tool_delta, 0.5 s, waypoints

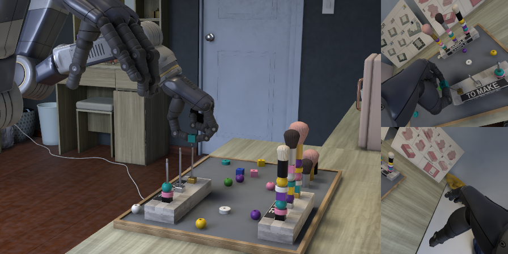R -102 100 703, 0 100 0, 92 0 -38, 96, tips 15 -12 123, 21 106 124, 4 106 125, -13 107 122, -28 104 102. L 6 274 1074, 0 100 0, -96 0 29, 4, tips 18 -34 106, 18 -61 108, 6 -45 66, -10 -41 59, -22 -41 53. Base. Camera 1198, 0 22 98, 100 -1 0

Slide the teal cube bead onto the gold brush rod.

R500500500500500500500 L501500539500500500496t500497499i501504498m500501501r500500501l501501501 B500500500
